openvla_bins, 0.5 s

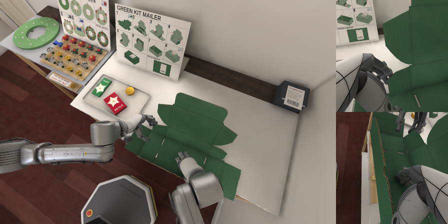R 84 271 642, 17 61 78, -40 -68 62, 104, tips 7 -27 125, 25 128 125, 6 128 125, -12 130 121. L -77 93 700, 49 55 68, -33 84 -44, 58, tips 13 -14 134, 25 -90 135, 7 -88 135, -11 -88 132. Base. Camera 728, -4 -41 -91

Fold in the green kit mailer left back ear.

128 128 128 128 128 128 255 128 128 128 128 128 128 128 129 128 128 128 128 141 168 111 128 124 118 140 128 128 128 128 129 128 128 128 128 128 128 128 128 128 128
